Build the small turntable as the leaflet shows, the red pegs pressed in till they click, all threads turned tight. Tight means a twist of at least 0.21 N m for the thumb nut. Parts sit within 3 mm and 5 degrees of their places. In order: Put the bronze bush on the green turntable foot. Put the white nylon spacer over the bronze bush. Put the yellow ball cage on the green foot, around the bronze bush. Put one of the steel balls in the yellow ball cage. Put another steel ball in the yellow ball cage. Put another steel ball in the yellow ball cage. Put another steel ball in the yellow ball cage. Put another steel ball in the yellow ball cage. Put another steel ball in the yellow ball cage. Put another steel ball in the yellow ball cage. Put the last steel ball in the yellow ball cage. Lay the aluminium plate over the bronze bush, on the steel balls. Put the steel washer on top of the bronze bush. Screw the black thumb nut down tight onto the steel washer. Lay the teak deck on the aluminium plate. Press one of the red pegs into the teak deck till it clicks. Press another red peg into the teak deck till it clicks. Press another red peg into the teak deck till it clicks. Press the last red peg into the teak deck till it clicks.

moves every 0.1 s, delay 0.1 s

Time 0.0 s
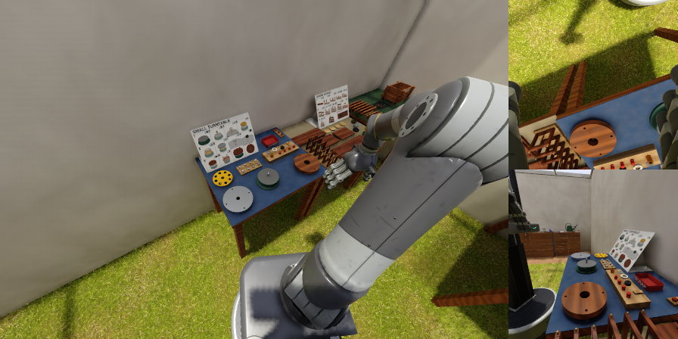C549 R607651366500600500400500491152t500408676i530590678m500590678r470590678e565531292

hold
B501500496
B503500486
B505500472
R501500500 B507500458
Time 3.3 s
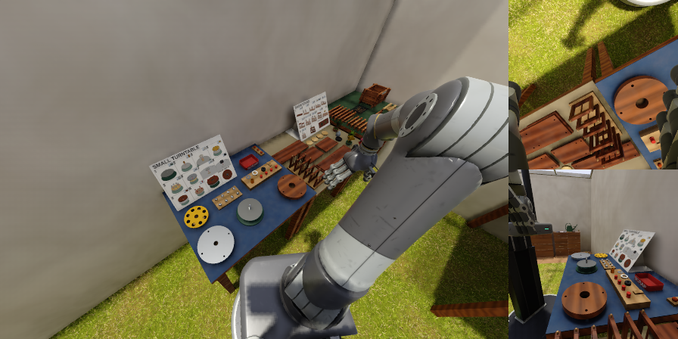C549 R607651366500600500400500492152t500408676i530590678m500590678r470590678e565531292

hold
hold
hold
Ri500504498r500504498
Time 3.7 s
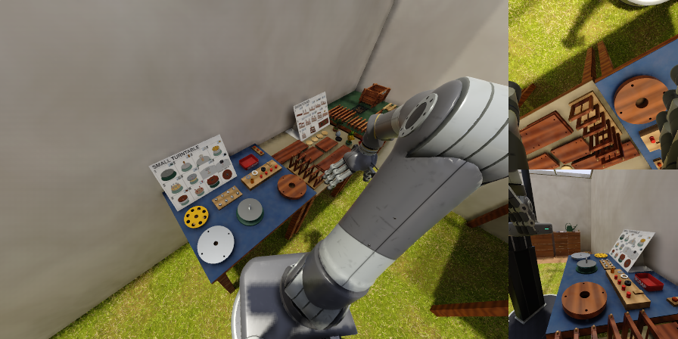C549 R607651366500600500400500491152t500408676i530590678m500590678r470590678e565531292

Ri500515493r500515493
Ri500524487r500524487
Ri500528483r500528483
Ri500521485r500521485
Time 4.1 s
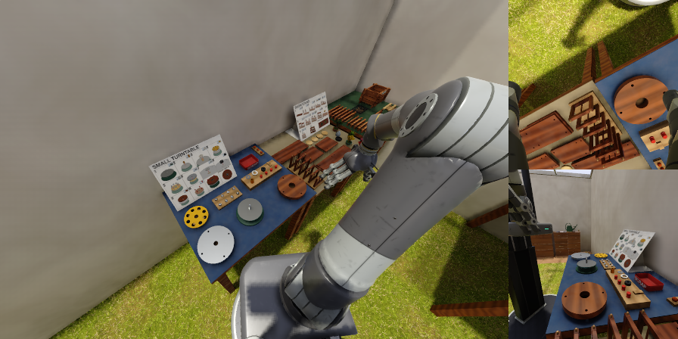C549 R607651366500600500400500491152t500408676i530608669m500590678r470608669e565531292

hold
hold
hold
R493496503t500503500m500498500
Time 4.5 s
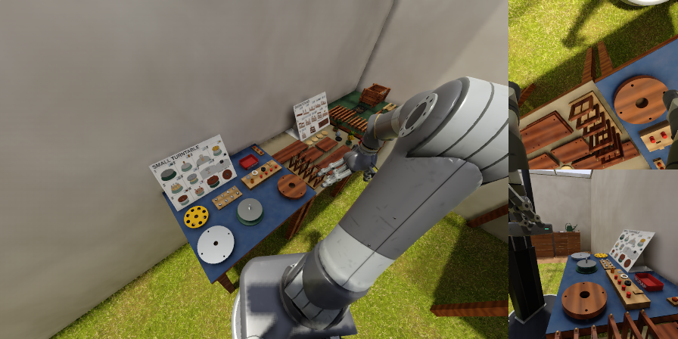C549 R607651366500600500400500491152t500407676i530624658m500590678r470624658e565531292

R484492507t500511500m500489500
R473496511t500512500m500488500
R463502516500499500500t500511499m500489499
R457508519500498500500t500508499m500490499
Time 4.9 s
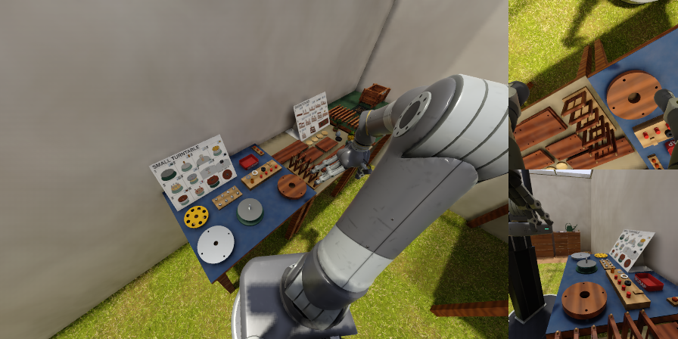C549 R598649370500600500400500491137t500418676i530624657m500579679r470624657e563530292

R454511520500498500500t500507500m500489500
R453513520500498500500t500506500m500488500
R453514520500498500500t500507500m500488500
R454516520500498500500t500507500m500488500
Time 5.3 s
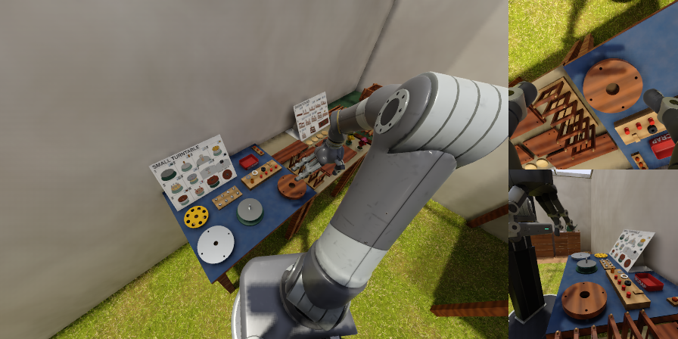C549 R577654379501600500401501488116t500426676i530624657m500565678r470624657e559531297

R454517520501497501500t500508500m500488500
R454518519t500508499m500488500
R455519519500498500500t500509500m500488497
R455520519500498500500t500509499m500488491
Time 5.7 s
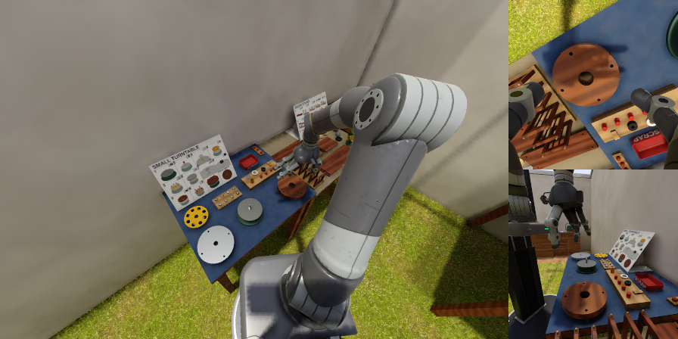C549 R557662388500600500401500485093t500435676i530624657m500551678r470624657e556535306

R455521519501498501500t500510500m500487485
R456521519501497500500t500510500m500488486
R456522519t500510500m500489491
R456524519501498501500t500511494m500497496
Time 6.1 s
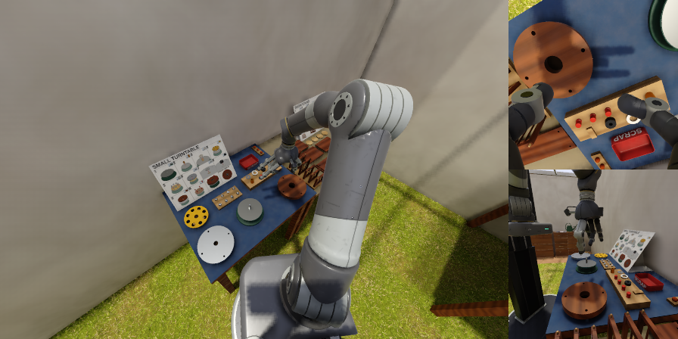C549 R537671396501600499402500482065t500445676i530624657m500534662r470624657e551541318

R458525518501498501500t500512490m500498499
R459526518501498500500t500512485m500498499
R459527518501497500500t500513487
R460530517t500510491m500498500
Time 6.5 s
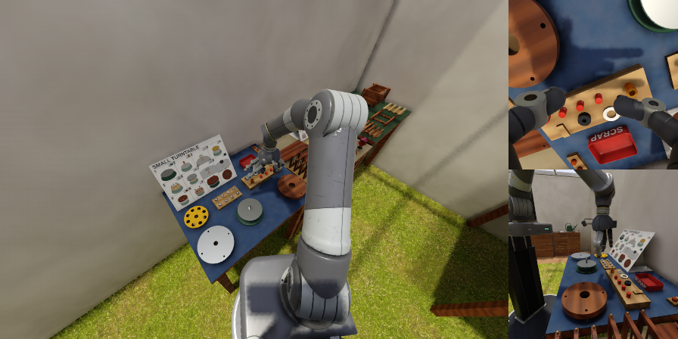C549 R518683404501600500402500479046t500461664i530624657m500530660r470624657e544550330

R463532515501498501500t500504500m500496499
R468534514t500502503i500496503m500487495r500496503
R474534512501498500500t500497501i500500499m500500501r500500499
R484530507t500500498i500501499m500503501r500501499
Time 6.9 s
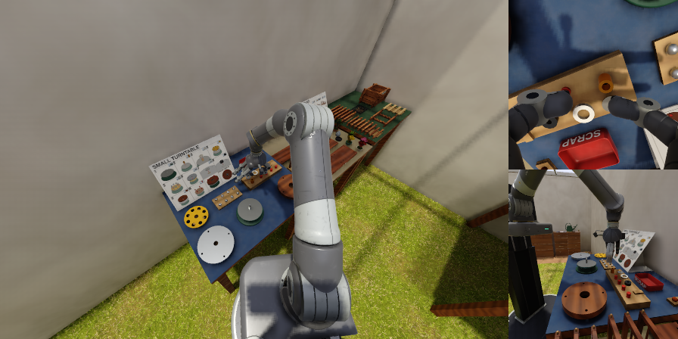C549 R503697411500600499403500477032t500467660i530622659m500522658r470622659e535563341

R492522503t500502497
R498511501
hold
R501500500
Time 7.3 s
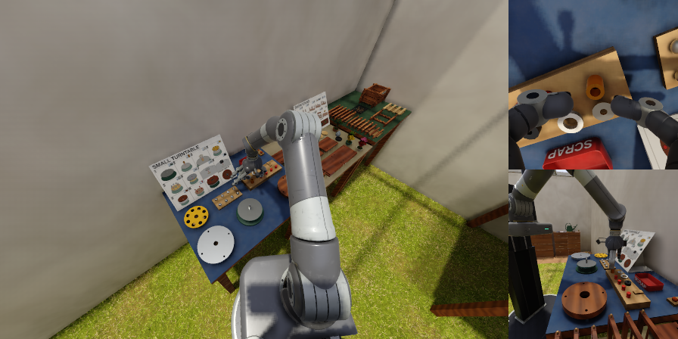C549 R499706412500600500403500476036t500468658i530625657m500528660r470625657e531571346

Rt500501500
R500501500
R499505500
R499511499
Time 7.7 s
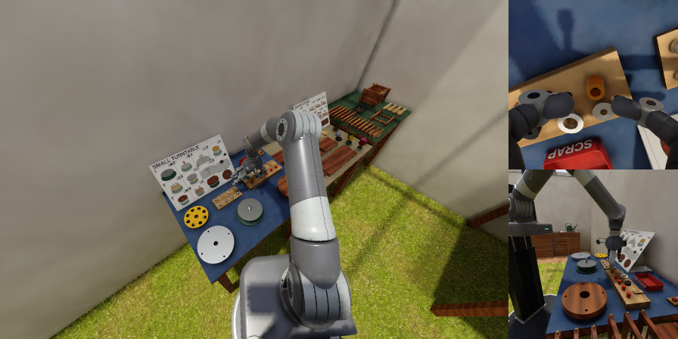C549 R499706412500600500403500476036t500469658i530625657m500528660r470625657e532571346

R499515499
R499517500
R499514500
R499510500
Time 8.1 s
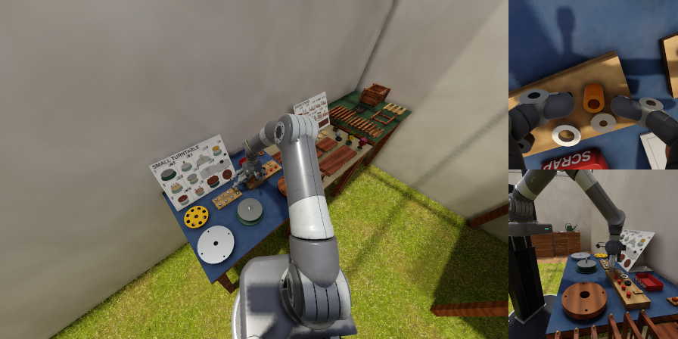C549 R499713412500600500403500476035t500469658i530624657m500528660r470625657e531574348

R500505500
hold
hold
hold
Rt500505500m500495500
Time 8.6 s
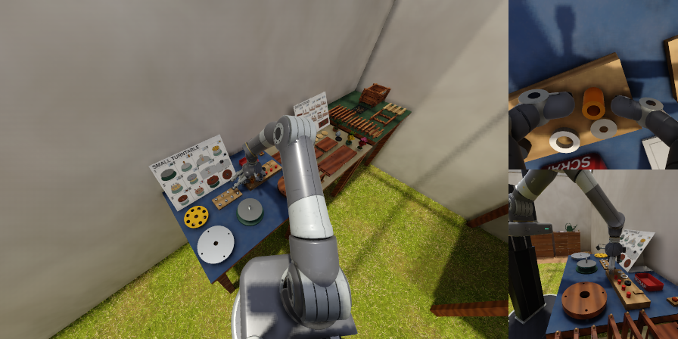C549 R499715412500600500403500476035t500469658i530624657m500528660r470625657e530576349

hold
hold
Rt500503500m500495500
Rt500503500m500495500
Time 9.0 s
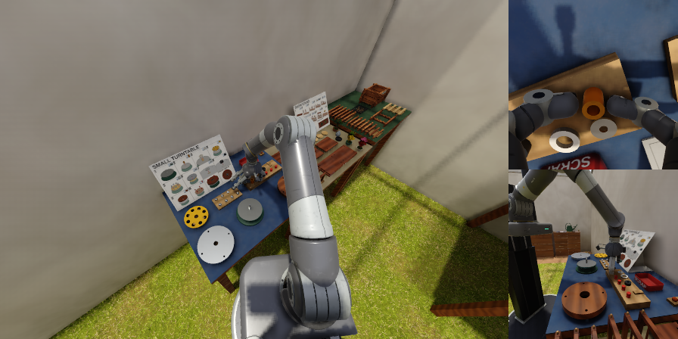C549 R499715412500600500403500476026t500474658i530624657m500523660r470625657e530576349

Rt500503500
Rt500503500m500495500
Rt500504500m500495500
Rt500499500m500499500
Rt500501499i500499501m500498499r500499501
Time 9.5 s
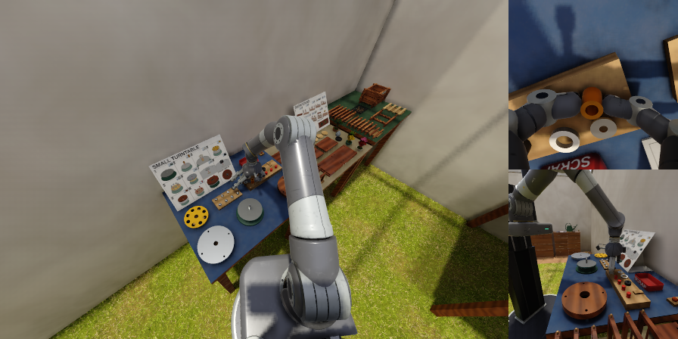C549 R499715412500600500403500476018t500477659i530624657m500518661r470625657e530576349

Rt500502498i500493506m500495497r500493506
Rt500504497m500493496
R500497500i500492506r500492506
R500491500t500505498i500492506m500492497r500492506
R500485497500499500500i500492506r500492506
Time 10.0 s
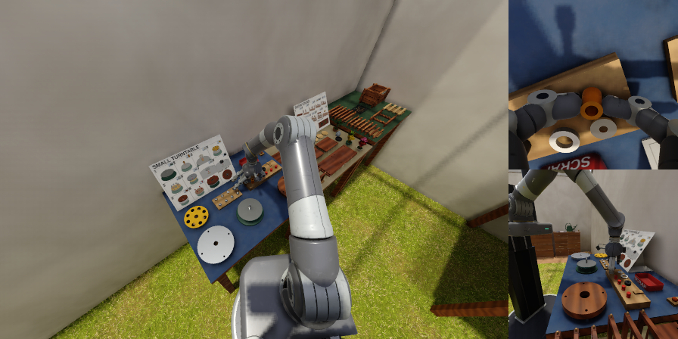C549 R499714412500600500403500476017t500477657i530618663m500518659r470618663e530576349

R500481493500497500500i500492505r500492505
R500481488500493500500i500492505r500492505
R499483484499487500500i500492505r500492505
R499486480499483500500i500492505r500492505
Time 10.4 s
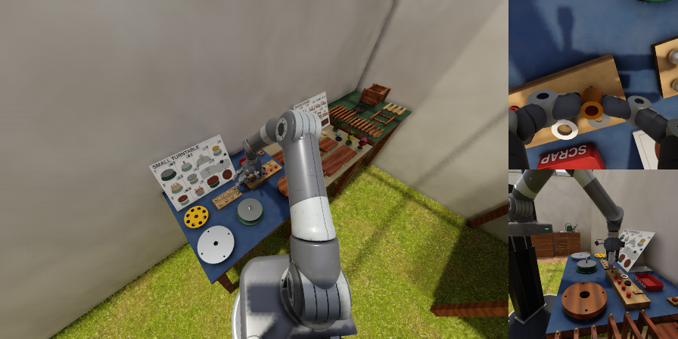C549 R499707409500600501405500470017t500477657i530608669m500517660r470608669e532569345

R499488479500483500500i500492505r500492505
R499490478500483500500
R499491478499483500500
R499491478499483500500
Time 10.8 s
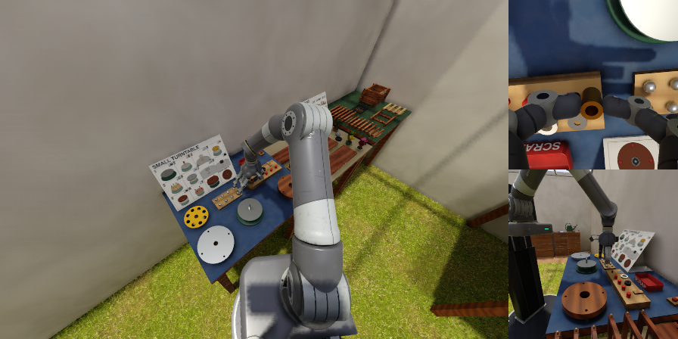C549 R498701400500600501416500446017t500477657i530599675m500517660r470599675e535562341

R499492477500483500500
R499493476500483500500i500501499r500501499
R499493476499483500500
R499494477499483500500
